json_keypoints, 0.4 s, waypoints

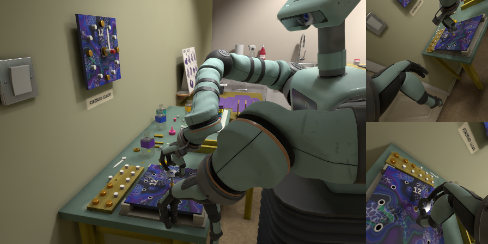R 490 106 60, 0 0 -100, 79 -61 0, 14, tips 14 20 91, 14 56 91, 5 38 53. L 417 396 143, -1 0 -100, -86 50 0, 66, tips 12 0 104, 17 -79 105, 3 -79 105. Base. Camera 399 702 430, 9 -94 -34, -100 -10 -1
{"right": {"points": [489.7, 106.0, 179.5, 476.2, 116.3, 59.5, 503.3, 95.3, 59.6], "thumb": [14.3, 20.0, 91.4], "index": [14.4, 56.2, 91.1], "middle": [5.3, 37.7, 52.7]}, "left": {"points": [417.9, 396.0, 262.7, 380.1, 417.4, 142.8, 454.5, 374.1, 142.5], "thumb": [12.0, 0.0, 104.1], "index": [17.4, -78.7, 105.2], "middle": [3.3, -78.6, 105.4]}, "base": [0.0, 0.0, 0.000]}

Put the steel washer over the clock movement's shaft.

{"right": {"points": [490.3, 103.9, 160.6, 482.4, 109.8, 40.6, 498.2, 97.5, 40.7], "thumb": [14.6, 27.1, 88.4], "index": [15.4, 50.4, 89.5], "middle": [5.3, 37.2, 53.3]}, "left": {"points": [418.1, 395.7, 262.7, 380.0, 417.4, 142.8, 454.9, 373.7, 142.5], "thumb": [12.2, 0.0, 104.1], "index": [17.5, -78.8, 105.1], "middle": [3.3, -78.9, 105.4]}, "base": [0.0, -0.1, 0.000]}
